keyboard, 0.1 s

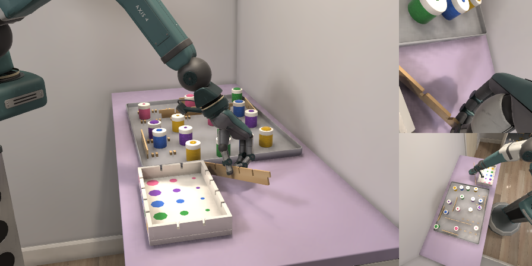R 75 451 915, -1 88 -48, 89 23 40, 0, tips 14 31 125, 20 44 118, 5 46 116. Base. Camera 504, -1 37 93, 100 2 0

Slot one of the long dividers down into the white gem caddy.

> d1 f8 s3
